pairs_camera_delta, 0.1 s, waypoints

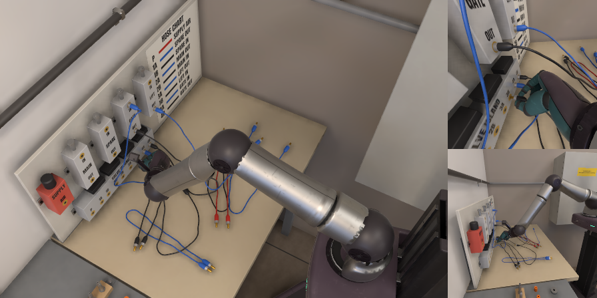R -258 45 1476, -61 12 79, 53 -68 51, 3, tips 17 34 124, 16 58 125, 7 44 64, -10 43 57, -22 42 52. Base. Camera 1280, 0 -59 -80

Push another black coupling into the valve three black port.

position x=+0 y=+0 z=+0 rotation rx=-0.2 ry=+0.2 rz=-0.5 grip=-3 thumb thumb_x=+1 thumb_y=+8 thumb_z=-2 index index_x=+1 index_y=-7 index_z=-2 middle middle_x=+0 middle_y=+0 middle_z=+0 ring ring_x=+0 ring_y=+0 ring_z=+0 little little_x=+0 little_y=-1 little_z=+0 | base forward=+0 left=+0 turn_left=+0.0
